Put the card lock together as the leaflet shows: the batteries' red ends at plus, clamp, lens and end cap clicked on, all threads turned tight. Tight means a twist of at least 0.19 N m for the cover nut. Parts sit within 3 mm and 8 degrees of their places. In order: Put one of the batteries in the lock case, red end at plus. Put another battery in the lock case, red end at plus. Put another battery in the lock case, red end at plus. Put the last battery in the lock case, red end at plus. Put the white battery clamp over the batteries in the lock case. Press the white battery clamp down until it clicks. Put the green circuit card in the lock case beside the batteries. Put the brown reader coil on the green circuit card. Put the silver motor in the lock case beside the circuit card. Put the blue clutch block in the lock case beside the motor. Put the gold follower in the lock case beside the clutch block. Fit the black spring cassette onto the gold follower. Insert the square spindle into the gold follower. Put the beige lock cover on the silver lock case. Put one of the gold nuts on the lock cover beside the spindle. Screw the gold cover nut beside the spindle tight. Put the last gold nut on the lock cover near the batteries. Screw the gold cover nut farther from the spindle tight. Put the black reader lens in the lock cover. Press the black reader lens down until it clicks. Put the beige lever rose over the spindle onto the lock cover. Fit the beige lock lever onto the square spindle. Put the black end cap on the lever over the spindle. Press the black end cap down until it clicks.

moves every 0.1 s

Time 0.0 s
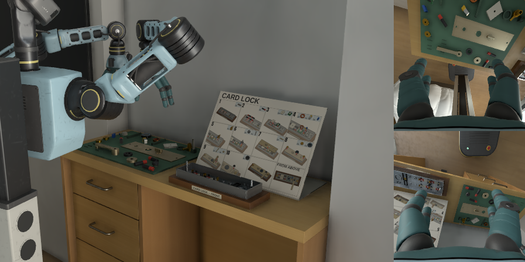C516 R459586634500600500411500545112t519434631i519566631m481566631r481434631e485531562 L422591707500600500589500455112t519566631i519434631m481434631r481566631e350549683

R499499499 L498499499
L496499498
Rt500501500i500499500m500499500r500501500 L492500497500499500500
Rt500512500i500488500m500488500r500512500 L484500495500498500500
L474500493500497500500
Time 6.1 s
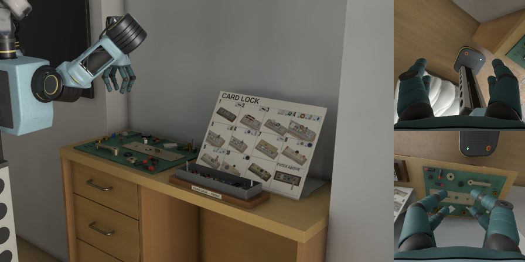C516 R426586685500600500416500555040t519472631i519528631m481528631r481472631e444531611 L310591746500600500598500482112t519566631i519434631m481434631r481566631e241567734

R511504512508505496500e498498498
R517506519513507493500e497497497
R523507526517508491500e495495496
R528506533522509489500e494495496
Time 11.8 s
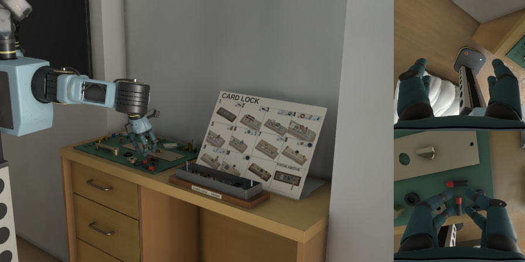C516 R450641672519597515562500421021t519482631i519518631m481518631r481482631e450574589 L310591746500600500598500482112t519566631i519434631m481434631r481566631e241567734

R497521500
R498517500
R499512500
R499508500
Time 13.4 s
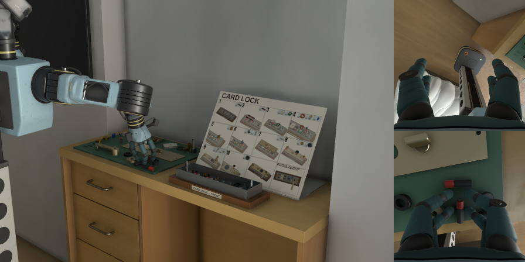C516 R449648672519597515563500422021t519482631i519518631m481518631r481482631e451575591 L310591746500600500598500482112t519566631i519434631m481434631r481566631e241567734

hold
Rt500506500i500495500m500495500r500506500
Rt500504500i500495500m500495500r500506500
Rt500502499i500498499m500498499r500504498
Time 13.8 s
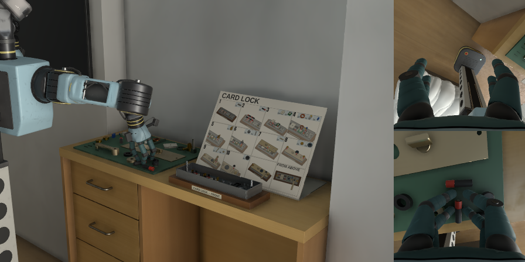C516 R449648673519597515563500422009t519488631i519513631m481513631r481483632e451575591 L310591746500600500598500482112t519566631i519434631m481434631r481566631e241567734

Rt500503499i500497499m500497499r500506498
Rt500503499i500497499m500497499r500506498
hold
Rr500505499
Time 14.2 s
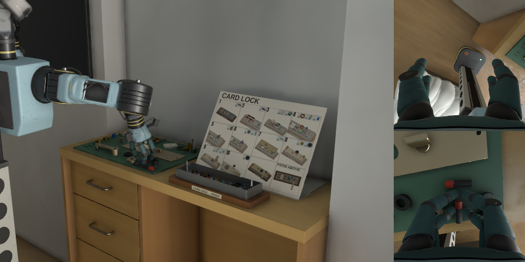C516 R449648672519597515563500422003t519492630i519510630m481512631r481485631e451575591 L310591746500600500598500482112t519566631i519434631m481434631r481566631e241567734

hold
hold
R500498499t500498501i500501501m500499500r500504500
R500495498r500505500
R500492499t500498501m500498501r500506500
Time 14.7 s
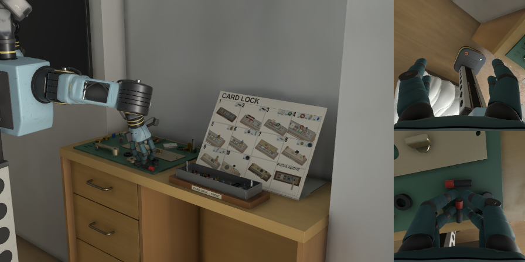C516 R449648672519597515563500422004t519490631i519510631m481513631r481486632e451575591 L310591746500600500598500482112t519566631i519434631m481434631r481566631e241567734

R500488499m500497500r500506499
R500486499r500506498
R499484499m500495499r500506498
R499487500m500495498
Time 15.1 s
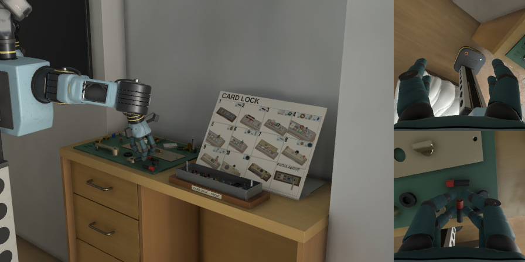C516 R449643672519597515563500422005t519490631i519510631m481514633r481488632e450575590 L310591746500600500598500482112t519566631i519434631m481434631r481566631e241567734

R499491500m500494498r500506498
R500495500m500493498
Rm500493497r500506497
Rr500507497
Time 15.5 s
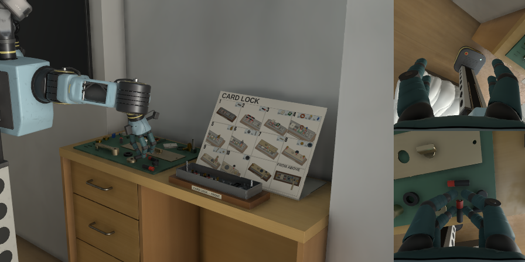C516 R449642672519597515563500422005t519490631i519510631m481513632r481488632e450574590 L310591746500600500598500482112t519566631i519434631m481434631r481566631e241567734

Rm500492497
Rm500492497
hold
R502492499500501500500m500491497r500508497
R507477500499502500500m500491496
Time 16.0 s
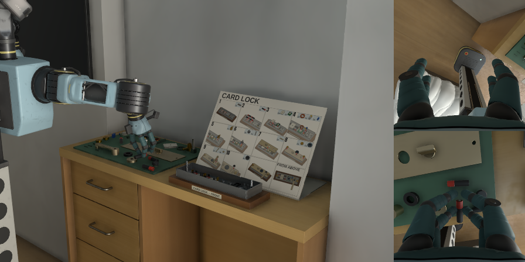C516 R449640672519597515563500422005t519490631i519510631m481513632r481488632e450574589 L310591746500600500598500482112t519566631i519434631m481434631r481566631e241567734

R516461494498508499500m500490496r500508496
R526448483497517497500
R535447468494528496500m500490496r500509496
R540453453492537495500e491499485
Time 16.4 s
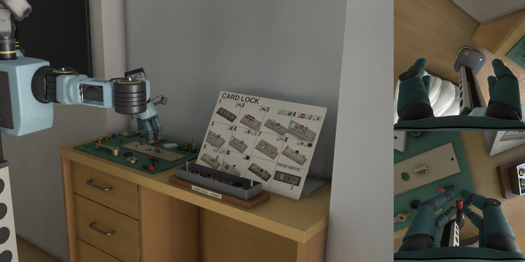C516 R458625666524597507546495411005t519490631i519510631m481512632r481488631e448573586 L310591746500600500598500482112t519566631i519434631m481434631r481566631e241567734

R545464444489544495500e491500486
R551476439488548496500m500489495r500510496e494501491
R555488439487550497500e498501497
R558499439486550498500
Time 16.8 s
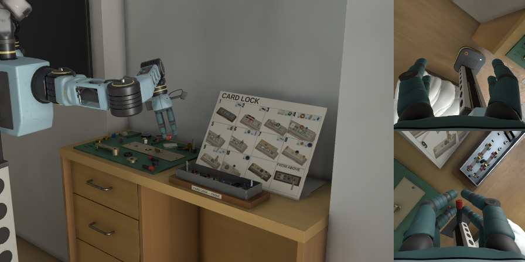C516 R475617647524595482495483402005t519490631i519510631m481512631r481488631e445573583 L310591746500600500598500482112t519566631i519434631m481434631r481566631e241567734

R558511441486549500500m500489495r500511496
R557523443486547501500
R549534450488541501500m500488495
R537542460491532501500r500512496
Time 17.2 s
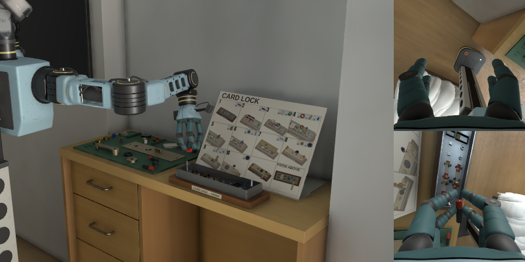C516 R493625629506592460449469420005t519490631i519510631m481512631r481488631e448573586 L310591746500600500598500482112t519566631i519434631m481434631r481566631e241567734

R524540473494521500500r500512495
R512532485m500488495r500513495
R505522493
R501514497m500487495
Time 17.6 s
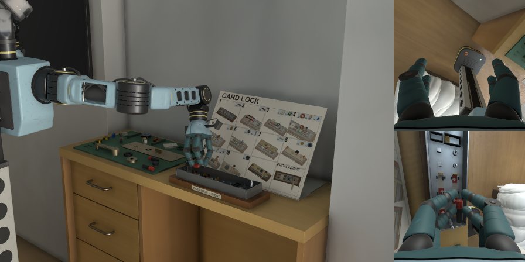C516 R497635624500590456439466429005t519490631i519510631m481512631r481488632e450574589 L310591746500600500598500482112t519566631i519434631m481434631r481566631e241567734

R500508499r500513495
R500505499r500514495
R499503499r500514494
R499502499m500486495
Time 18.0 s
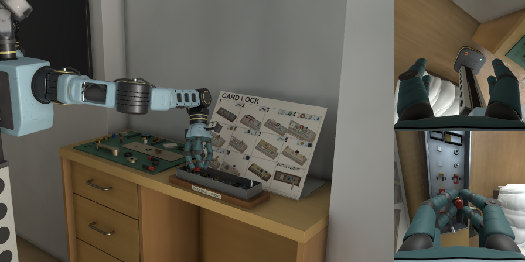C516 R497637624501590456439466428005t519490631i519510631m481512631r481488632e450574589 L310591746500600500598500482112t519566631i519434631m481434631r481566631e241567734

Rm500486494r500514494
hold
Rm500485494r500515494
hold
hold
Rm500485493r500515493
hold
R499499500m500484493r500516493
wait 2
R498501501501501501500r500516492
R497503502501502502500m500484492
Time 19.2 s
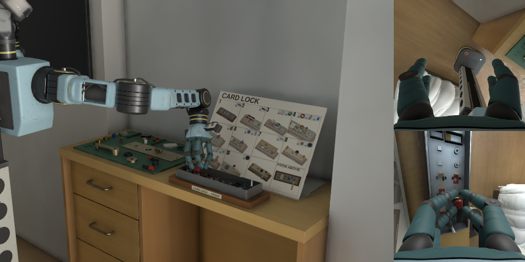C516 R497638624501590457439466429005t519490631i519510631m481512632r481488632e450574589 L310591746500600500598500482112t519566631i519434631m481434631r481566631e241567735

R497506502501502502500
R497508501m500483492r500517492
R498507500501501500500
R498506500
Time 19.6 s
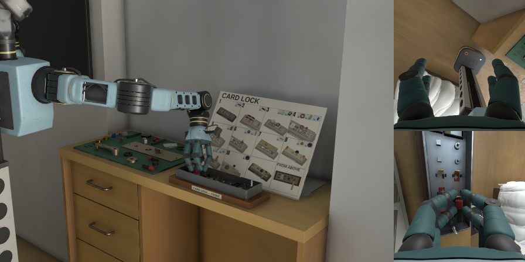C516 R497640625498590457438466429005t519490631i519510631m481512631r481488631e450574590 L310591746500600500598500482112t519566631i519434631m481434631r481566631e241567734

Rm500483492
hold
R498500501
Rr500518492
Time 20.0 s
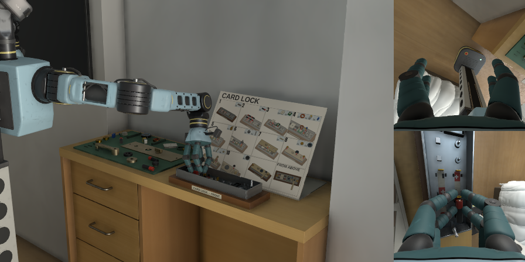C516 R497641625498591458438466429005t519490631i519510631m481512631r481488631e450574590 L310591746500600500598500482112t519566631i519434631m481434631r481566631e241567735

R498501501501500501500m500482491
R498501500501501502500
R499502499502501503500m500499500r500501500
R500503498503502503500r500497501
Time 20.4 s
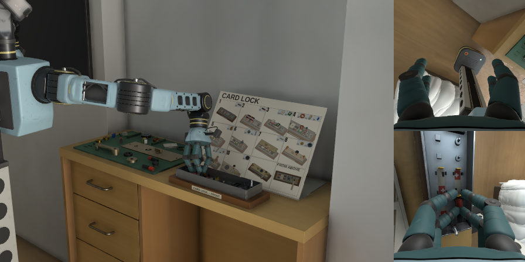C516 R496641625496591459438466429005t519490631i519510631m481506629r481494629e451574590 L310591746500600500598500482112t519566631i519434631m481434631r481566631e241567735

R501505497504502504500m500502501r500495502
R501505497504502504500m500502501r500496501
Rm500503501r500497501
R500503498
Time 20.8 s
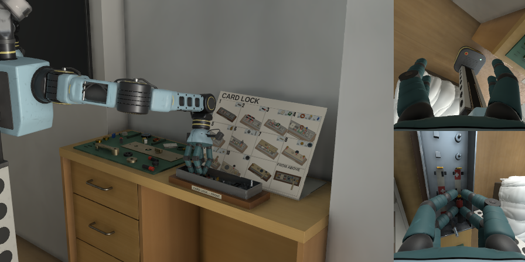C516 R496642625492592463438466429005t519490631i519510631m481508630r481490631e451574590 L310591746500600500598500482112t519566631i519434631m481434631r481566631e241567734

Rm500504502
hold
Rm500503502
hold
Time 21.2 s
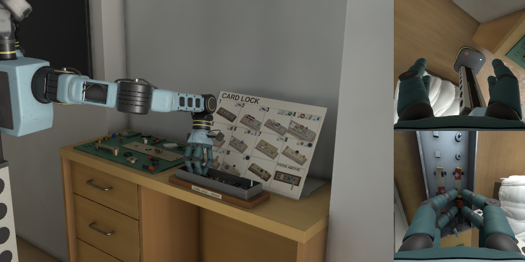C516 R496642625491592463438466429005t519490631i519510631m481511631r481489631e451575590 L310591746500600500598500482112t519566631i519434631m481434631r481566631e241567735

Rt500499500i500501500m500502501r500499500
Rt500494500i500506500m500507500r500493500
Rr500492500
Rt500495500r500494500
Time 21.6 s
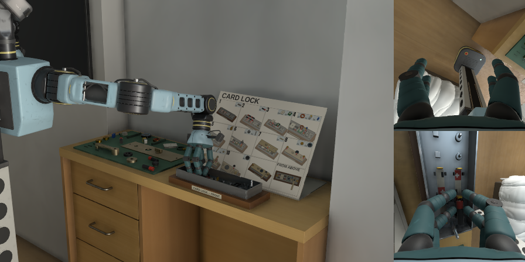C516 R496643625491592463438466429012t519486631i519514631m481517632r481485631e451575590 L310591746500600500598500482112t519566631i519434631m481434631r481566631e241567735

Rt500497500m500501499r500498500
hold
Rr500501500
R499497500
R500494501
